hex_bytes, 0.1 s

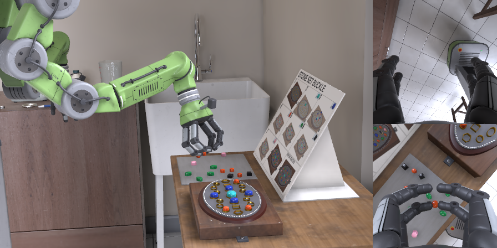R 43 467 1623, 30 91 -29, -70 0 -71, 6, tips 18 -11 131, 18 11 130, -18 12 132, -18 -12 131. L -458 455 2163, 0 100 0, 48 0 -88, 126, tips 18 74 147, 18 -74 147, -18 -74 147, -18 74 147. Base. Camera 541, -1 23 97, 100 4 0

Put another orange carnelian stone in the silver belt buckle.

8E08938687E2801849F27800800800800800800800800800800800800800800800800800800000800800800800800800800800800800800800800800800
